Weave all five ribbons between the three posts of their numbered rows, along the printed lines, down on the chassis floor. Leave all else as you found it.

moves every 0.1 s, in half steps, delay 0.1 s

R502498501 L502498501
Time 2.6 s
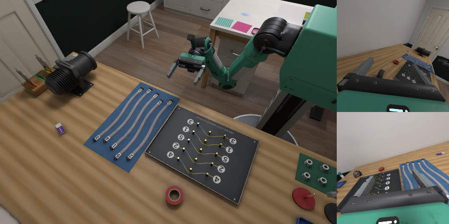C554 R510634387455512412412511546110e585702456 L593620258400510502501488599110e725663271

R502496501 L502496501
R501490503e500492500 L502488501e498492499
R501480503e501482498 L501480503e500482500
R501472503e503472499 L501472503e500472500
R502464501e503464499 L502464501e500466500
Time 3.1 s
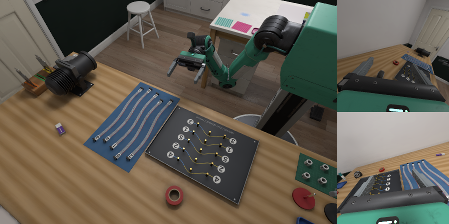C554 R510631387455512412412511546110e585700456 L593617258400510502501488599110e725661271

R502458501e498460499 L502456501e498460499
R501450503e491458500 L501450503e497456497
R501448503e488456501 L501448503e497456497
R502452501e493456501 L502450501e498456499
R502456501e498458499 L504456502e500460500
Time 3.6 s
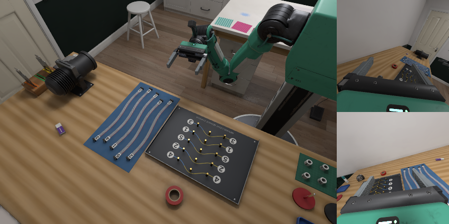C554 R510617387455512412412511546110e584687456 L593603258400510502501488599110e725647270

R502458501e500460500 L504458502e500460500
R501458503e498460499 L501458503e498460499
R501456503e496460498 L501456503e498460499
R501458503e498460499 L501458503e498460499
R502460501e503460499 L502460501e500460500
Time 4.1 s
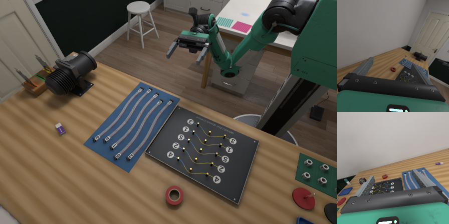C554 R510606387455512412412511546110e583676456 L593592258400510502501488599110e725636270

R502458501e501460498 L502458501e500460500
R502458501e501460498 L502458501e499460502
R501456503e500458500 L501456503e498460499
R503456503e498458499 L501456503e498458499
R503458503e500460500 L501458503e500460500
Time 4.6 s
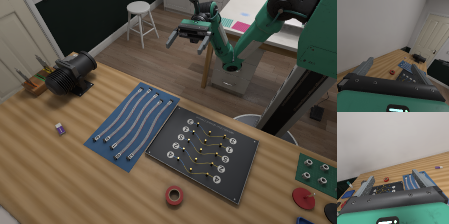C554 R510595387455512412412511546110e583664456 L593580258400510502501488599110e725624270

R502458501e498460499 L502458501e500460500
R502460501e501460498 L504460502e500462500
R502456501e498458499 L504456502e498460499
R501456503e498458499 L501456503e498458499
R501460503e501460498 L501458503e498460499
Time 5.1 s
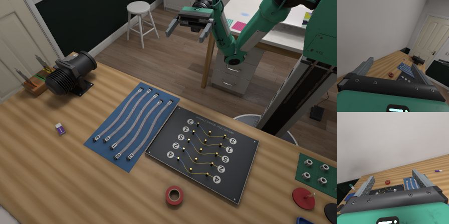C554 R510583387455512412412511546110e583653456 L593569258400510502501488599110e725613271

R501460503e501462498 L502460501e498462499
R502458501e498460499 L502458501e498460499
R502460501e500460500 L501458503e498460499
R504458502e498460499 L503456503e498460499
R503460503e499460497 L503460503e500462500
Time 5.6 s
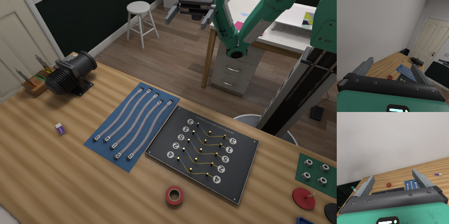C554 R510572387455512412412511546110e584642456 L593558258400510502501488599110e725602270

R501464503e506462496 L502466501e501464503
R502474501e513466495 L502474501e502470505
R502484501e508480497 L501484503e501482503
L501492503
hold
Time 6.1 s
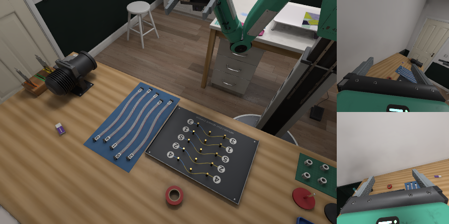C554 R510567387455512412412511546110e586635456 L593553258401510502501488599110e725595271

L502496501
hold
hold
hold
R493506506503502499500
R468530512506506496500
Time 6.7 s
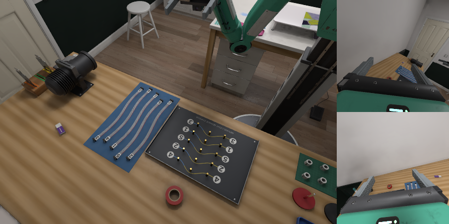C554 R510567387455513412412510547110e585635456 L593553258400510502501488599110e725595271

R437564522513510495500e500500500
R415600534522512490500e501500498
R402634544528514486500e499498502
R402662553534514482500e500498504
R417680559539512480500e500498504
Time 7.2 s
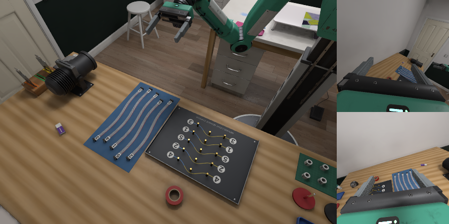C554 R486598396448536423419508558110e586635457 L593553258401510502501488599110e725595271

R436684564542508479500e501498503
R459678563539504480500e501500503
R477652556534500482500e501500503
R491616544528500486500e499500502
R498568528517500490500e497500501
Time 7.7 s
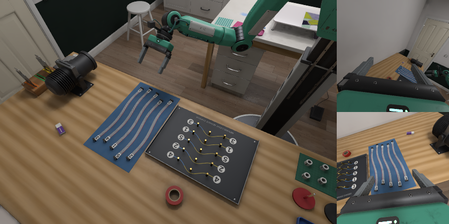C554 R475641411454567441421501562110e587635458 L593553258401510502501488599110e726595271

R503528512
R503504503503500499500
hold
hold
hold
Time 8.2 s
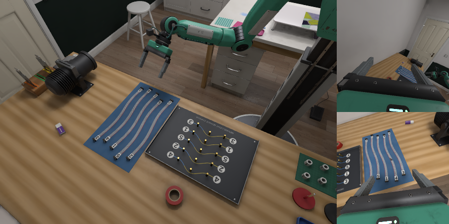C554 R475645413456570444421500562110e587635458 L593553258401510502501488599110e725595271

hold
hold
R504496502
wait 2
R501506503500500500460
R499516502500502500460
R500532500500502500460
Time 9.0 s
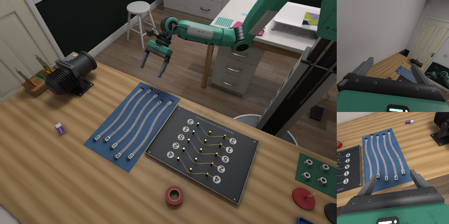C554 R475647413456570444422500562076e587635458 L593552258401510502501488599110e725595271

R499546497499502502460
R498554499499502502474
R498552499e509506480
R500536500500502500500
R500522500
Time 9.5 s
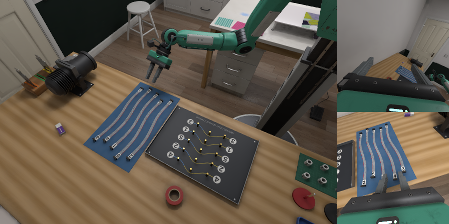C554 R474660412454569444423500563031e590636454 L593552258401510502501488599110e726595271

hold
hold
hold
hold
R498510499
R496522498
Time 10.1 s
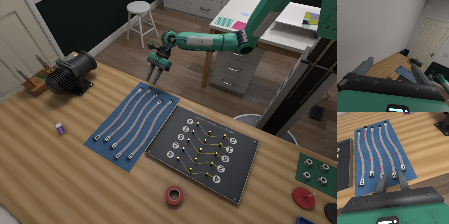C554 R474661412454569445423500564031e590636454 L593553258401510502501488599110e726595271

R495534496499498502500
R496542494
R495538496
R498528499e497504488
R500514500e499504488
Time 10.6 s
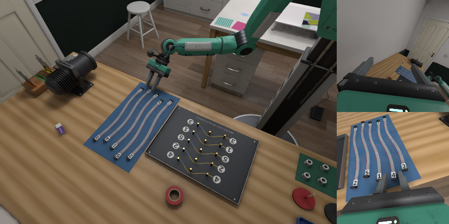C554 R472671411454569444422500563031e589637452 L593553258401510502501488599110e726595271

hold
hold
R502498501500500500469
hold
hold
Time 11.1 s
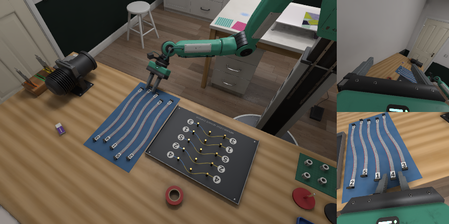C554 R472673411454569444422499563017e589637451 L593552258400510502501488599110e726595271

hold
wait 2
R502476501500498500500
R500454500500496500500
R498442499500496500500
R497434497500496500500e481494509
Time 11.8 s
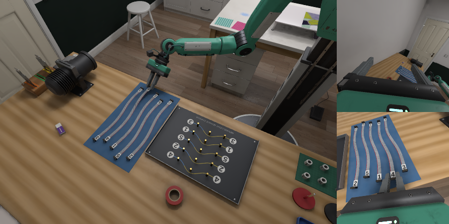C554 R472668411455569444422499562016e589636453 L593552258401510502501488599110e726595271

R496430494500496500500e478494505
R493422490500496500500e471492507
R488410482500496500500e460490506
R485404474500496500500e448488503
R482404468500496500500e439486499
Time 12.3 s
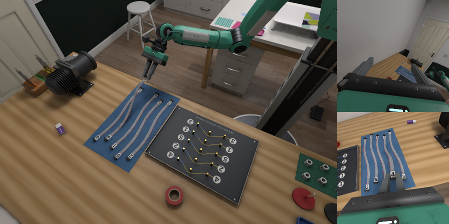C554 R469645407457569442419499559016e579634455 L593552258400510502501488599110e726595271

R479406464498496499500e433484494
R473410457498496499500e427480487
R470418449499496502500e426478480
R467424441499496502500e423474472
R463432435500496500500e421472467 L504498502
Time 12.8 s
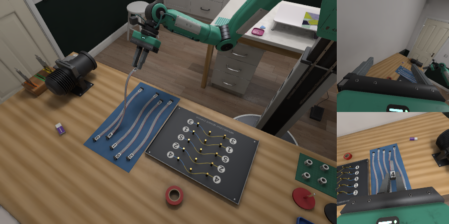C554 R462621394459569440417499556016e560628451 L593552258401510502501488599110e725595271

R459442431500496500500e423468461
R458452428499496502500e429468457
R456460423499496502500e434468451
R454468422499496502500e438468448
R459468429499496502500e445468451
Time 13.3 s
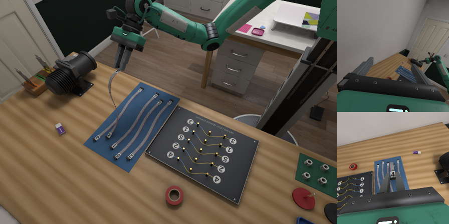C554 R450608374462569439415500552016e541619439 L593552258401510502501488599110e726595271

R468468440e452468455
R475464454500498500500e461470460
R483462464
R495456472499496502500
R505450478499494502500
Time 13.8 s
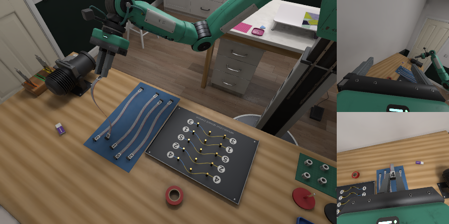C554 R442600360464569438414500550016e530612430 L593552258401510502501488599110e726595271

R519454482498492499500
R529460484498490499500
R539468482500486500500e494496489
R546476481500482500500e499498488
R553484475500478500500e502502490
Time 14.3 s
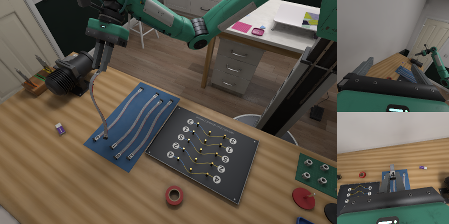C554 R449590354470569434409500541016e528609428 L593552258401510502501488599110e726595271

R560488474500476500500e504506491
R566492470500474500500
R572496467498472499500
R574498463498472499500e508508486
R576498462500470500500e509508480
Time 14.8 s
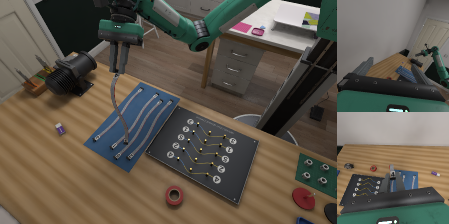C554 R464588347484569429402499521016e529611427 L593552258401510502501488599110e726595271

R574496463500470500500e505506478
R576498462500470500500e503504484
R573496460500472500500e493494501
R575498459501472498500e489490504
R574498461499470497500e495494487
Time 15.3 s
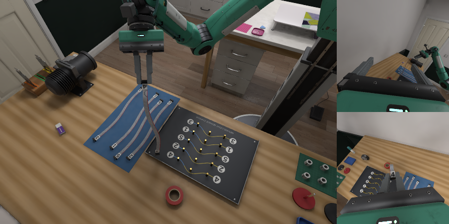C554 R486588335506570428400499491016e530612425 L593552258401510502501488599110e726595271

R573496458498470499500e492492488
R572496456500470500500e485486493
R575498455500470500500
R575498455498472499500
R575498455498472499500
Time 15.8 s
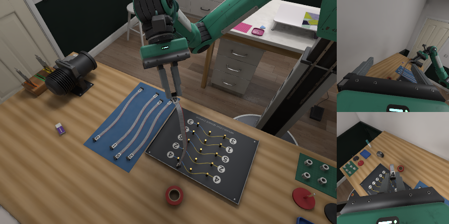C554 R506588323526569433407500463016e528610420 L593552258401510502501488599110e726595271

R578498454500470500500e489484471
R576498453500470500500e486482467
R572500456500472500500e498492455
R570502457500474500500e508500447
R564506459500476500500e511502450
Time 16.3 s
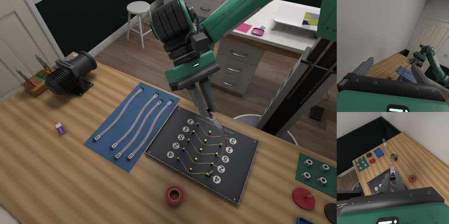C554 R527588310543569442420500440016e528608409 L593552258401510502501488599110e726595271

R557510466500480500500e511502457
R550512472500482500500e513504462
R542512475498484499500
R533514480498488499500
R526512485500490500500
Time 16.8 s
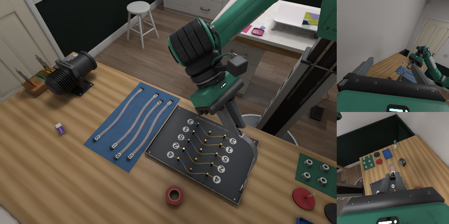C554 R540592301553569451432500427016e531609400 L593552258400510502501488599110e726595271

R517508492
R511504496500496500500
hold
R502498501
hold
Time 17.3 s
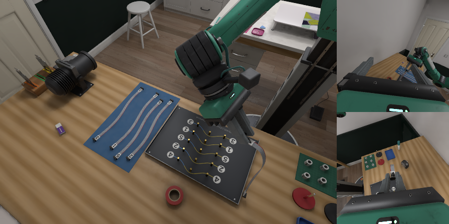C554 R543594299555569453435500424016e532609399 L593552258400510502501488599110e726595271

hold
hold
hold
hold
hold
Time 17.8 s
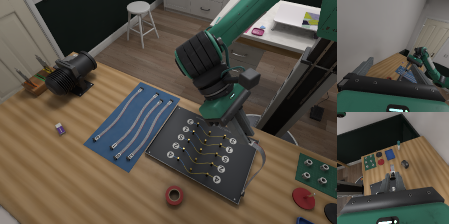C554 R543594299555569453435500424016e532609399 L593552258400510502501488599110e726595271

hold
hold
hold
hold
hold
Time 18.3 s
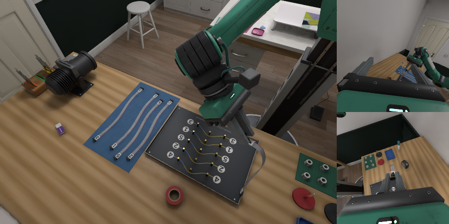C554 R543594299555569453435500424016e532609399 L593552258400510502501488599110e726595271

hold
hold
hold
R501506503498498499500
R500514504
R497524507497496497500
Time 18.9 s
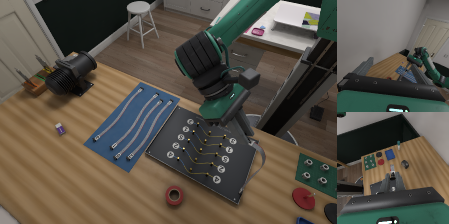C554 R543595299556569453436499423016e532610400 L593552258400510502501488599110e726595271

R492530512496492494500
R482532520496492494500
R473530527497494497500e504510521
R459526538499496497500e497504527
R447518549500498500500e484492537
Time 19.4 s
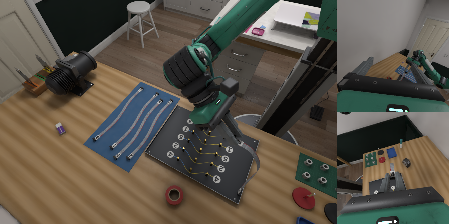C554 R538603304561565455441500420016e533612406 L593552258400510502501488599110e726595271

R441514554e466476557
R439514558501502503500e467472560
R442522555
R447532549500502500500
R453542540501502498500
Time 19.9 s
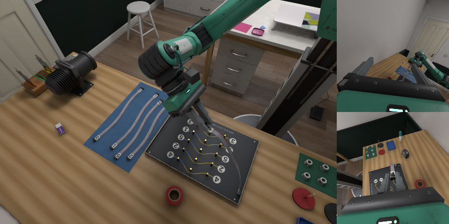C554 R522609318560566455440499420016e527608421 L593552258401510502501488599110e726595271

R458548534
R459552532501500503500
R460554530502498505500
R459552528504496506500e496498498
R457550527506494507500
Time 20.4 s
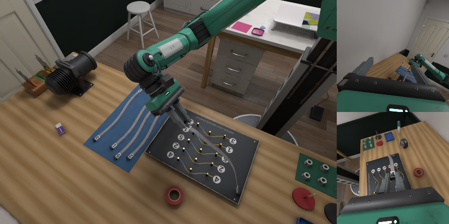C554 R509623327559567456440500420016e527608426 L593552258401510502501488599110e726595271

R460546521507494510500
R464540517505496509500
R471530507503500503500
R475522497502504501500
R478514481500506500500
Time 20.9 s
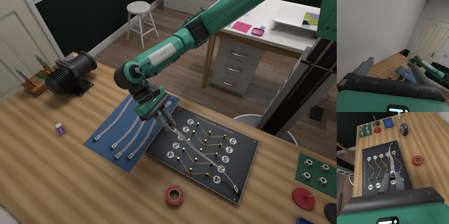C554 R499635330557571460443500418016e525606424 L593552258401510502501488599110e726595271

R479506469499506502500
R477502453499506502500
R472500439499506502500
R472500435
R473504438
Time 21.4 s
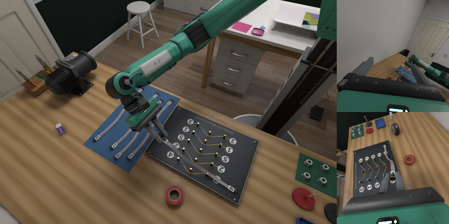C554 R491637318555571457439500421016e523601409 L593552258401510502501488599110e726595271

R478512451501500503500
R483522468501498503500
R492532490500496500500
R500540511499494497500
R506542531497494497500
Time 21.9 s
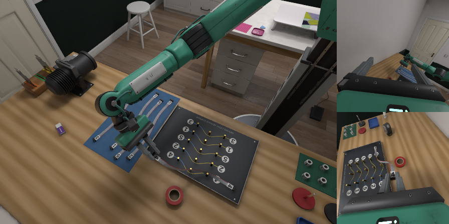C554 R487644308557571459441500420016e522596396 L593552258400510502501488599110e726595271

R513540543495496496500e512524518
R520532553494498495500e516536538
R525522557494500493500
R527514558496502494500
R529512557496504494500
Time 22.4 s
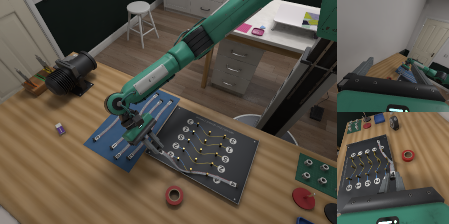C554 R490652320560567457442499418016e525604406 L593552258401510502501488599110e726595271

R527514552497506497500
R522518545500506500500
R518526534502506501500
R514534524503506503500
R508538517504506506500
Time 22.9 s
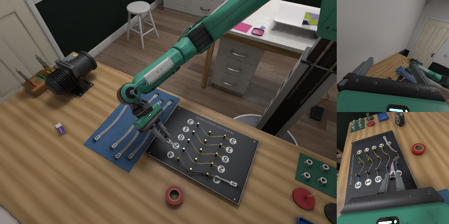C554 R496659333559566453438500422016e530612424 L593552258401510502501488599110e726595271

R503540512506506507500
R500542511505508504500
R495538506501508503500
R492530503499506502500
R490522502500504500500
